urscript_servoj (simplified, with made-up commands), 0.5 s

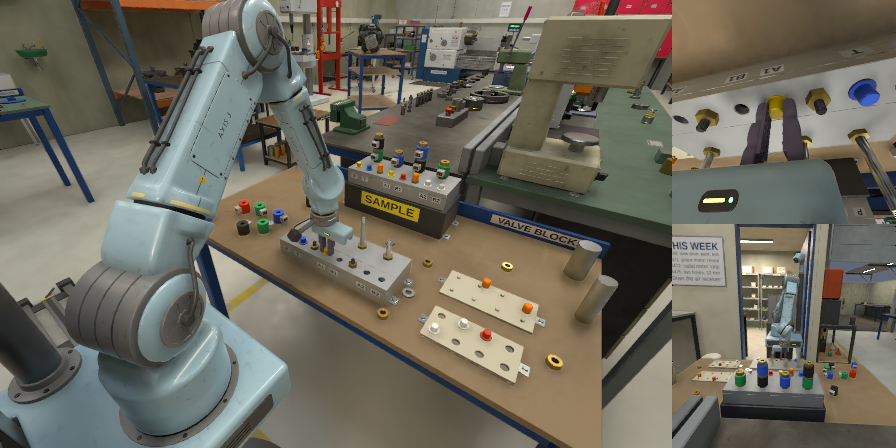R joints -20 43 -14 119 22 24 -24, 496 68 70, 0 0 -100, -1 100 0, 14. Torso joints 518. Base. Camera -3 -343 572, 67 50 -55, 60 -80 0
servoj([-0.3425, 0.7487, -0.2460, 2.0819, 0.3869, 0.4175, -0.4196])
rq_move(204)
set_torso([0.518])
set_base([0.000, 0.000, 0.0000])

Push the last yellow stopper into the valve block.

servoj([-0.3451, 0.7453, -0.2487, 2.0821, 0.3840, 0.4219, -0.4187])
rq_move(163)
